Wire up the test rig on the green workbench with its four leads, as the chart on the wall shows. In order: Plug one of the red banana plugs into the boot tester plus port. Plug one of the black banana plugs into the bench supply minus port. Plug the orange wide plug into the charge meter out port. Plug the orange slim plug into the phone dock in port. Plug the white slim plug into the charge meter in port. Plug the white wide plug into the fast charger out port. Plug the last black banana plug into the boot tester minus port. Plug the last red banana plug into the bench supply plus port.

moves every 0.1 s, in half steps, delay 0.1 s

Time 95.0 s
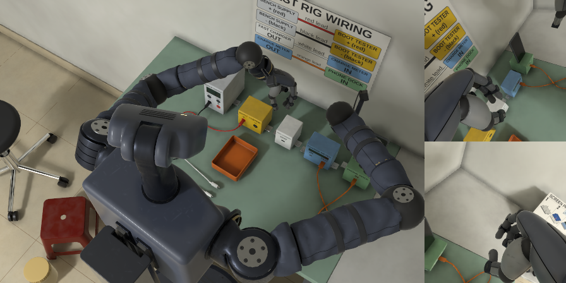C559 R602815419506599508582500442011t518529606i517566607m506543574r490541566l479539560e595747356 L544808464500596472407489464019t515470624i524436626m506437625r490460566l478461560e448793469

B485501440
R500498493 B484501432
L500498496 B483501428
B482501425
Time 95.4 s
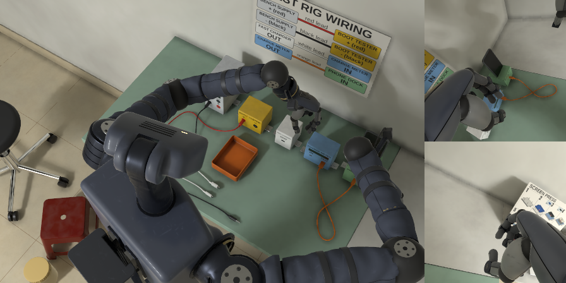C559 R608815386508599507570500428011t518529606i517566607m506543574r490541566l479539560e590747328 L560808441494596472402489482019t515470624i524436626m506437625r490460566l478461560e464793465

B482501426
B483501430
B485501438
B487501447
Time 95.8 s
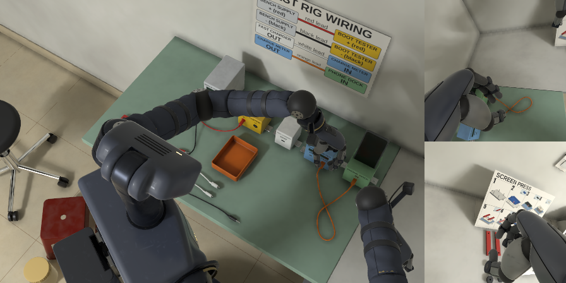C559 R607815348509599505553500415011t518529606i517566607m506543574r490541566l479539560e577747295 L571808412489596474401489503019t515470624i524436626m506437625r490460566l478461560e484793456

L499500505 B490501459
B493500473
R500500507 B497500488
R501500509 L500502507
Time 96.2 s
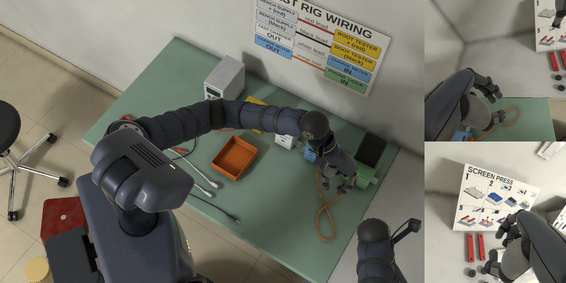C559 R603815329509599505543500410011t518529606i517566607m506543574r490541566l479539560e565747277 L574807397486596476402489514019t515470624i524436626m506437625r490460566l478461560e494793449

hold
hold
hold
hold
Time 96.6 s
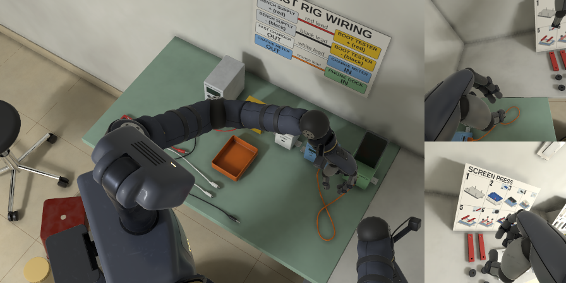C559 R603815330509599504543500410011t518529606i517566607m506543574r490541566l479539560e565747277 L575808398486596476402489514019t515470624i524436626m506437625r490460566l478461560e494794449

R489508518506500503500 L480512505502494499500
R478518543511500507500 L458530515503486498500
R465530567519500512500 L432546526503478498500
R456536583523502517500 L416554530506472499500
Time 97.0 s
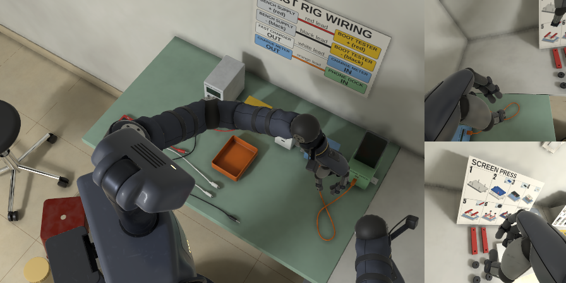C559 R600818336506599510543507410011t518529606i517566607m506543574r490541566l479539560e566748279 L569812399489597476401490507019t515470624i524436626m506437625r490460566l478461560e490796451

R453540587526502517500 L409560530506470499500
R453540587528500516500 L408562528506470499500
R455542586528500516500 L409562527508470498500
R455542586526502517500 L409562527508470498500
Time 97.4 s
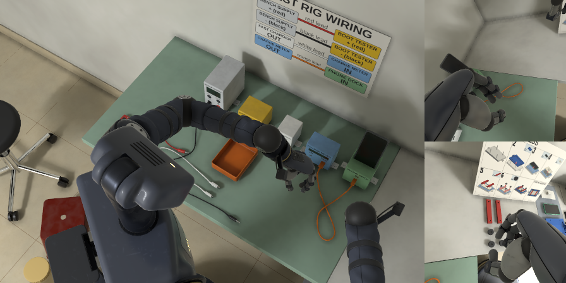C559 R590827355494596529540529413011t518529606i517566607m506543574r490541566l479539560e567755287 L550825406495598479402492484019t515470624i524436626m506437625r490460566l478461560e471805458

R455542586526502517500 L410562529506472499500
R453542587528500516500 L409562530506472499500
R452542588528500516500 L409562530506470499500
R453542587526500517500 L409562527506470499500
